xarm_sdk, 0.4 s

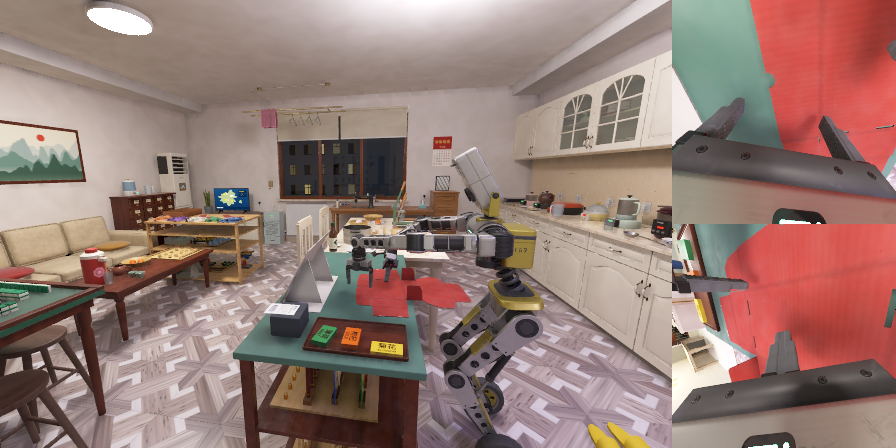R 482 13 821, 6 68 -73, 26 -72 -64, 0. L 603 95 822, -3 1 -100, -97 22 3, 105. Base. Camera 356 1363 1353, 27 -95 -18, -96 -27 -1
right.set_servo_cartesian([482.2, 13.5, 820.6, -138.8, -12.6, 9.0])
right.set_gripper_position(0)
left.set_servo_cartesian([603.0, 94.6, 821.8, 178.4, -0.1, -103.0])
left.set_gripper_position(811)
base.move(0.0, 0.0, 0.0)

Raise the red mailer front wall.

right.set_servo_cartesian([482.2, 13.4, 819.9, -138.8, -12.6, 9.0])
left.set_servo_cartesian([602.9, 94.4, 820.9, 178.3, -0.2, -102.9])
base.move(-4.5, 0.0, 0.5)
